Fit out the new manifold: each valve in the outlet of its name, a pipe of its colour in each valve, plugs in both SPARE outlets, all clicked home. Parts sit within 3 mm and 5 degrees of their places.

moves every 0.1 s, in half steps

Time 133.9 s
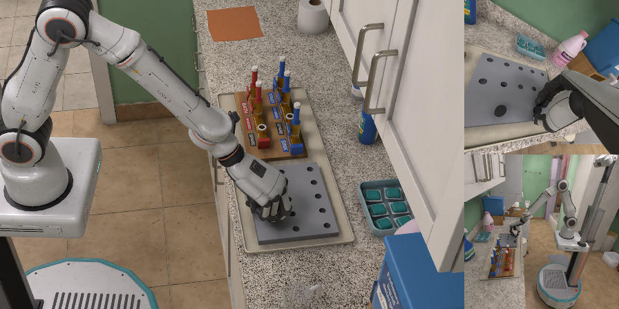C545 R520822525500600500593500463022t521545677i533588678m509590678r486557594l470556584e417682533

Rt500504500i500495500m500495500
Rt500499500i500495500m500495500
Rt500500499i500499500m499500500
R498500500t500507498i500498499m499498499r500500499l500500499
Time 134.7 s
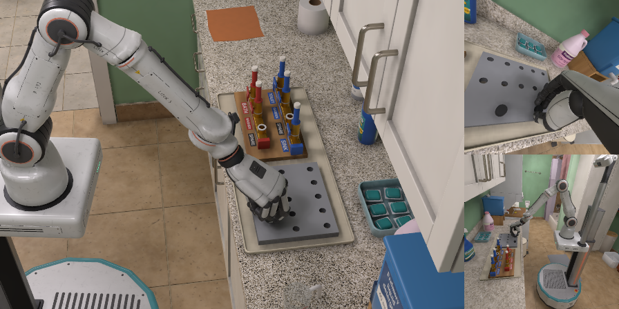C545 R520822525500600500593500463014t522549676i534584678m509586677r486557589l470556580e417682533

R498462504r500500496
R498450532t501512497r500501496l500501497
R500442564r500501496l500501497
R500450590
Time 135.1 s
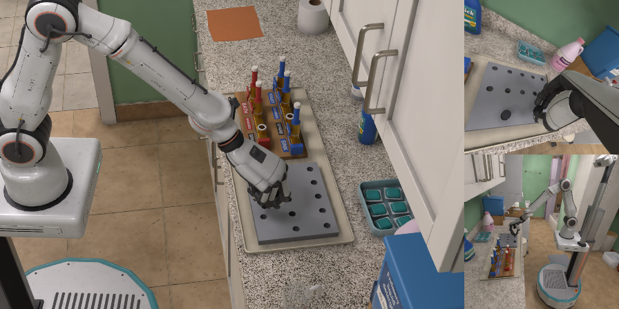C545 R520812532501600500593499463014t522549676i534584678m509585677r487557584l470558576e411679535

R497462600r499501497l500501497
R499470606
R499474606502500502500r499502498l500501498
R499478608
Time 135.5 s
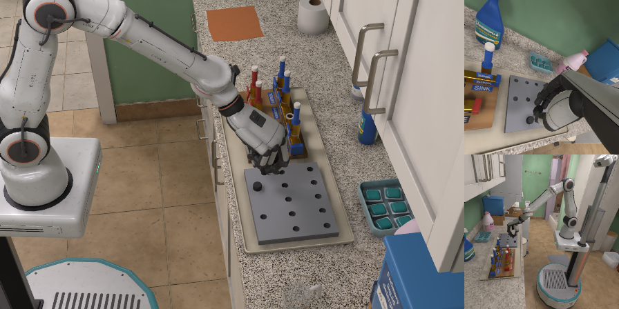C545 R520805555500600499593499462014t522549676i534584678m509585677r486559581l469559573e408679541

R499480606
R499482606r500502499
R497486606
R497492606
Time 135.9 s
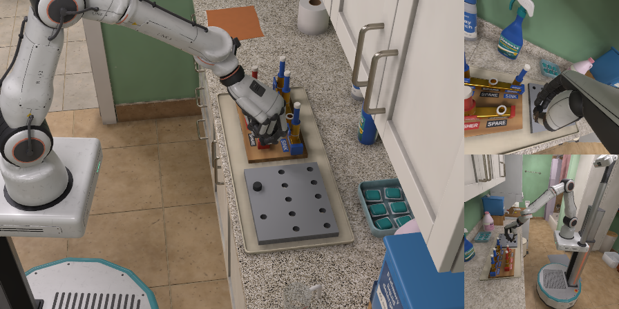C545 R521801578500600499593500462014t522549676i534584678m509585677r486561580l469559572e410681548

R499498602
R500508582
R500516558
R500516528
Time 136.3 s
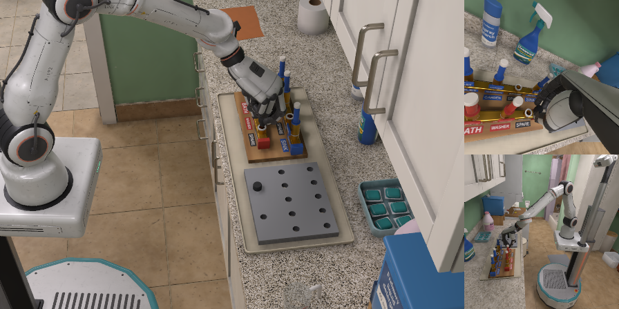C545 R521803597500600499593500462014t522549676i534584678m509585677r486561580l469559572e415685557

R498510506
hold
hold
hold
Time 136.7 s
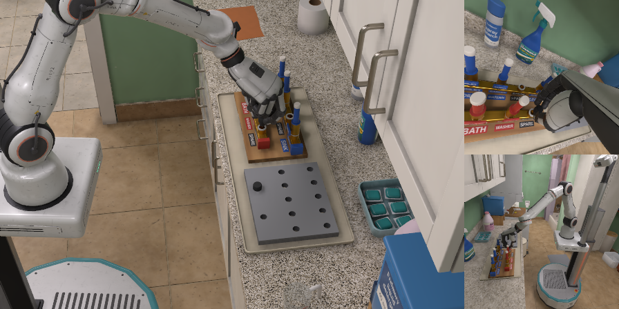C545 R521805598500600500593500462014t522549676i534584678m509585677r486561580l469559572e415685557

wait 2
R498498496
hold
Rt502513496
hold
